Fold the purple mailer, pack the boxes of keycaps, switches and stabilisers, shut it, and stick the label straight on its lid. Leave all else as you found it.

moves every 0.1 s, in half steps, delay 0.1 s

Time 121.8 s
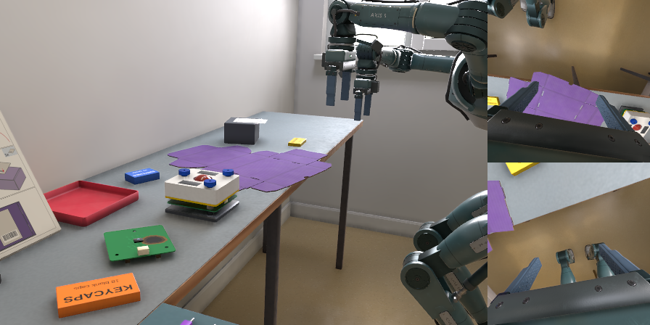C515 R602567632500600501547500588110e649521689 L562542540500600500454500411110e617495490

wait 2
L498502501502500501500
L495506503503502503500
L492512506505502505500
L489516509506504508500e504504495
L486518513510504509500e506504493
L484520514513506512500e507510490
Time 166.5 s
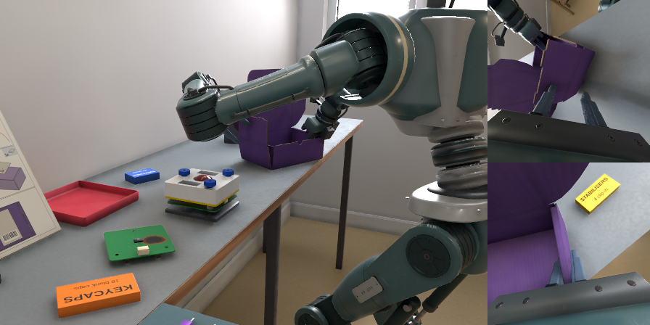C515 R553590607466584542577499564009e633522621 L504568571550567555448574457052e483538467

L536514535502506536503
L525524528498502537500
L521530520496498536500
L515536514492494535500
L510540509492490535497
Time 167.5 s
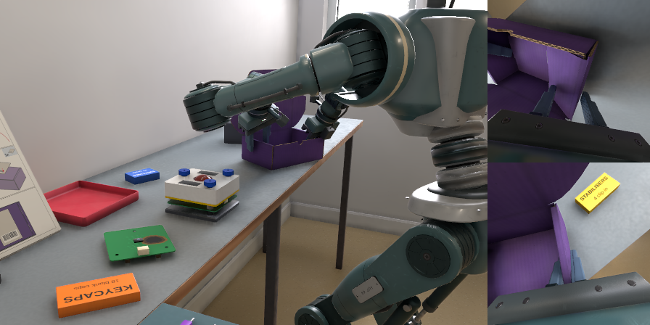C515 R553590607466584542577499564009e633522621 L513581580495586550419526447044e484538484

L496522493491484531500
L498524493491484531500
L497524495492486527494
L497524495495492517500
L495518495
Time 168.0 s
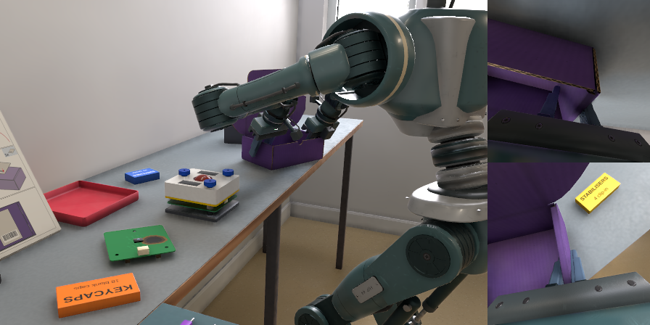C515 R553590607466584542577499564009e633522621 L513587578466584542423501436033e488540493

L491510493
L488502490498500499468
L484498489
L481496486
L486498492498498501500
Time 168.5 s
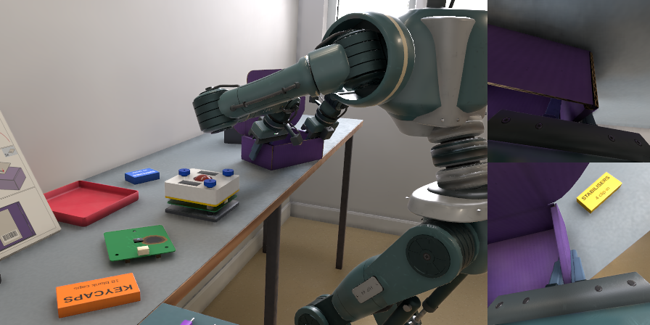C515 R553590607466584542576499565009e633522621 L511588577466584543423501436013e487540490

hold
hold
L496518501
L498536501500500500506
L498548499497500503500
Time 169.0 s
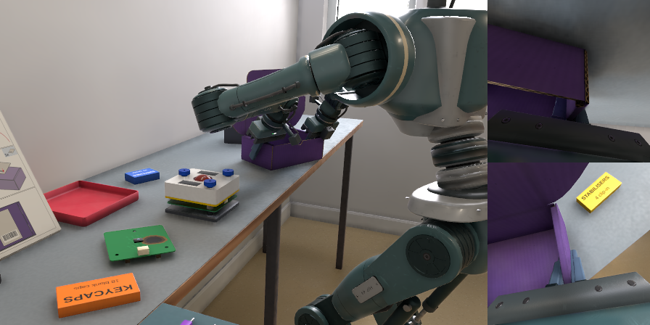C515 R553590606467585541577499564009e633522620 L510588576466584542422500437010e487540490

R500502506506498500517 L497554497496498507500
L495548495490496512500
L494550492487496515510
L494550492487496515508
L495546495494496513500
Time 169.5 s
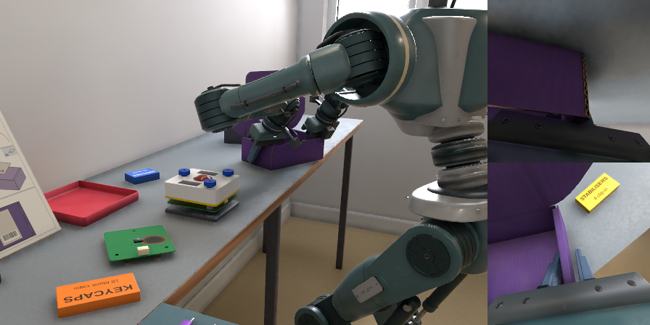C515 R553590607467584543576497564026e633522621 L510591576462585536422492438018e488540493

hold
L498542499
L500528500505496504500
L501514502509496498491
L501504502514496496500
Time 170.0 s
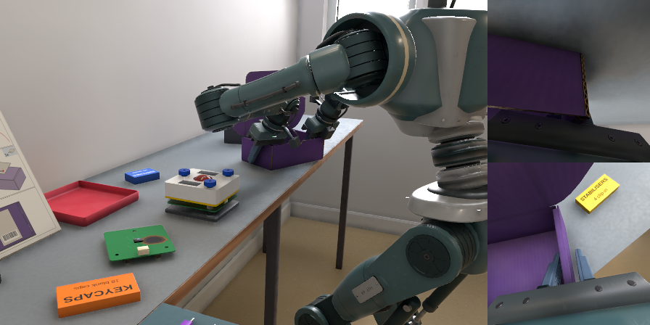C515 R553590607467584543576497565026e633522621 L510591576465586538422495438012e488540493

L498500501513496497500
L498498501
hold
hold
hold
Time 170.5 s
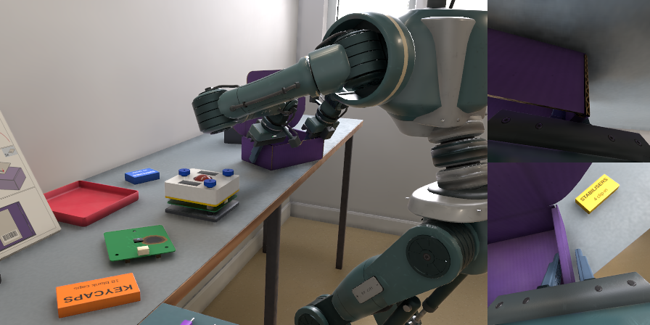C515 R553590607467584543576497565026e633522621 L510590576466585541423500436010e487540491

R502474501 L498500501503500503516
R505444497 L498492499
R504424493 L504460493
R507428491 L510424486
R513438497 L510410480
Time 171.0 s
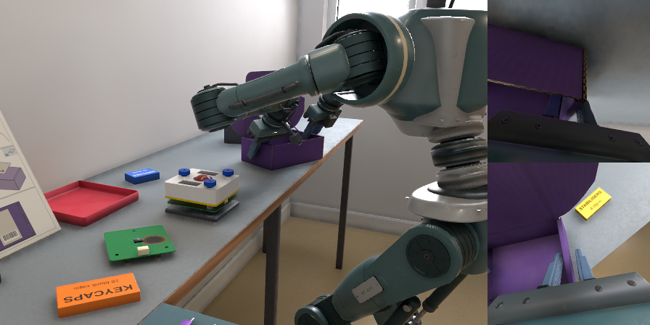C515 R554577606467584543576497565026e635515621 L511582575465584542423500436026e486537490

R522450504498502499500 L507418475500498500500
R533462509492512500500 L496436462497488495500
R542474514486524498500 L484454446497478489500
R550488520484530498500 L474472430496472486500
R553496525484530498540 L467484418496468484500
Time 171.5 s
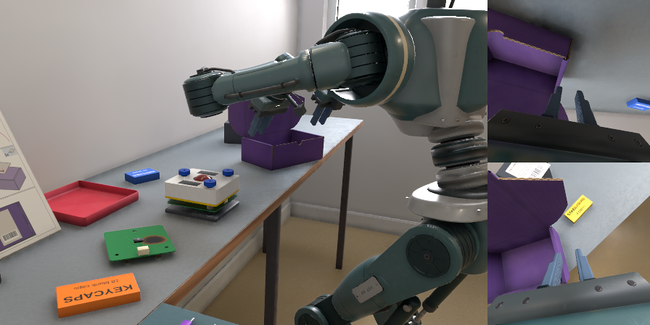C515 R563567609473587540585501553026e644511622 L509567563466587536432504427026e482530484

R550500535484528500540 L464492413496468484500
R542502543484528500539 L463496411496468486500
R532502550482530497500 L463498409496468486500
R524504556482530497500 L464500407496468486540
R518502563484528498500 L464500407496468484540
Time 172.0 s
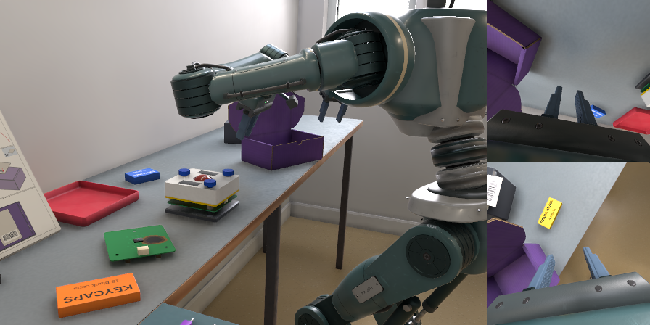C515 R573568619484593533595506531060e653511621 L501565541469592525454509411028e480527466

R512504568484528498500 L463500409496468484540
R504504568484530498500 L462500406494468484539
R495506563484530498500e482496505 L464500407494470486500
R485506560484528500500e467498505 L463500409496470486500
R478508558484528500500e457502507 L463500409496468486500
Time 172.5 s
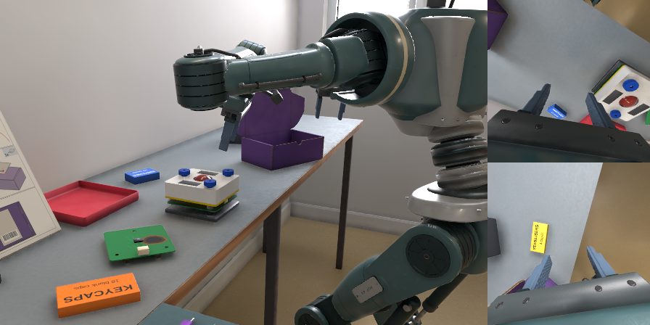C515 R574569636493597521600506504067e653511621 L491565517476596514483510402073e485519439

R468512553484528498500e445504505 L462498406496468484500
R462512547484530498500 L464498407496468484500
R458514538484530498500 L463500409496468484500
R455518527484528500500 L463500409496468486500
R449520513485526500500 L462500406496468486500
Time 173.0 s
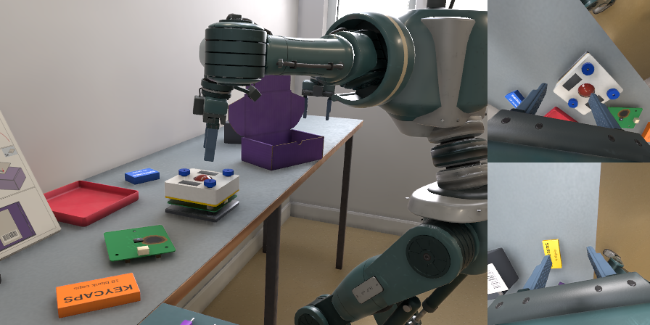C515 R563572649499600505597502474067e635513622 L480565490488599505516507402080e502505413

R446524499488522499500 L462500406496470484500e554470457
R449528490494514498500 L461498408496470484500e547476465
R454532485 L461498408496470486500e541482472
R466542480500500500500 L464500407496480491500
R478546481 L465502409
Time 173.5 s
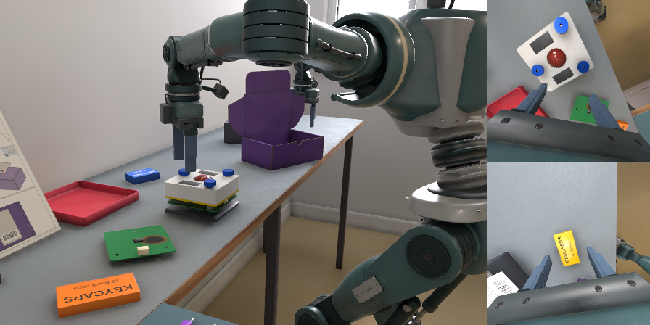C515 R551580646500600500593500464067e620517618 L471565465500600500541500409080e515498405

R491532487 L468506408
L471508409
L472512407
R500500500 L472514407
L474516408e524502488
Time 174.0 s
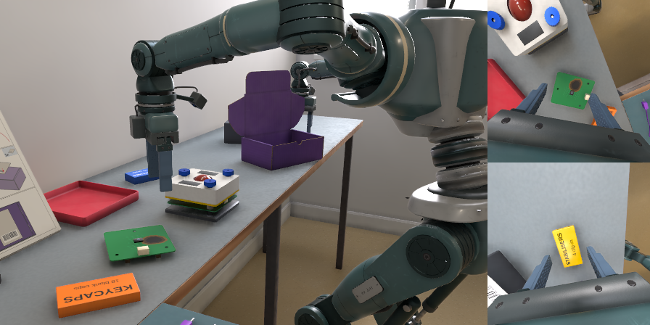C515 R550584645500600500593500464067e619519618 L463567440501600500541500409080e524494401

L474518406
L474518406
L473516403
L473516405
L474518408499500502500
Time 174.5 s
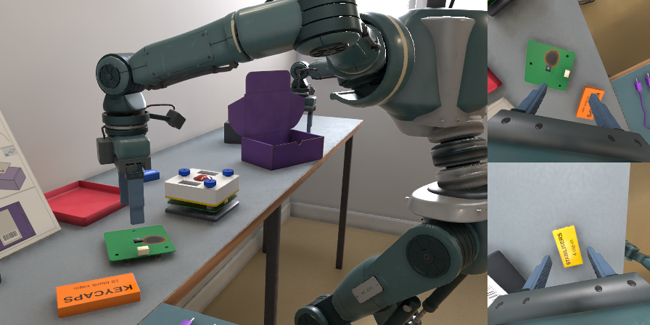C515 R550584645500600500593500464067e619519618 L456572415501600500541499409080e527495399

L476520414
L478526423
L483544441500498500500e482528503
L488558459
L493542479
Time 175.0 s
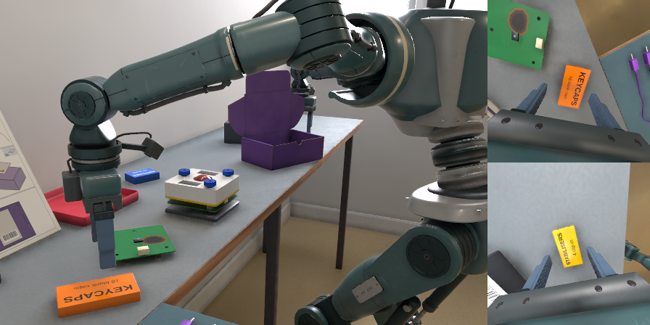C515 R550584645500600500593500464067e619519618 L452582397500600500541500409080e523501400

hold
L500500500
hold
hold
L496502491
L492510483
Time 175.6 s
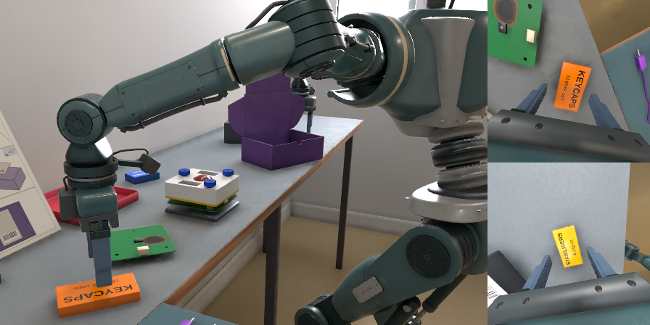C515 R550584645500600500593500464067e619519618 L451584396500600500541500409080e522501400

L494534486
L497554495
L498548499
L500530500
hold
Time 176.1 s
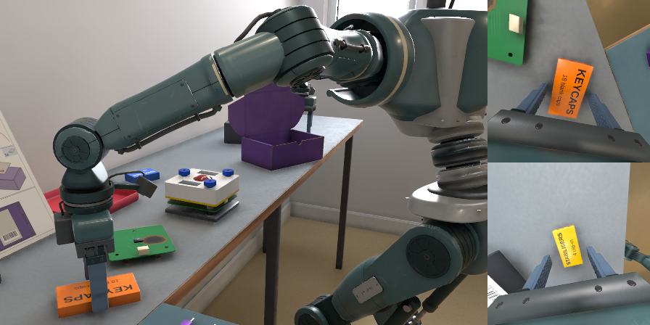C515 R550584645500600500593500464067e619519618 L450593394500600499541499409080e518505402

L500504500
hold
L500500500502500501497
hold
L500500500500500500500
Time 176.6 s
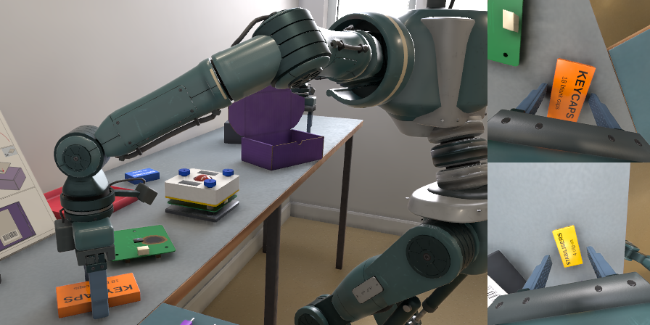C515 R550584645500600500593500464067e619519618 L450594394500600500541500409077e518505402

L499500502500500500497
hold
L500500500500500500497
hold
L500500500500500500497
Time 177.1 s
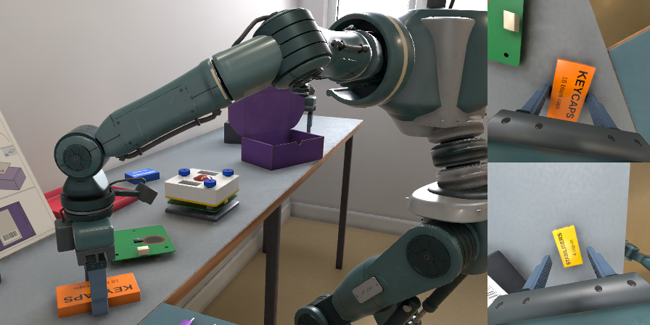C515 R550584645500600500593500464067e619519618 L450594394500600500541500409071e518505402

hold
L500500500500500500497
hold
L500500500500500500497
hold
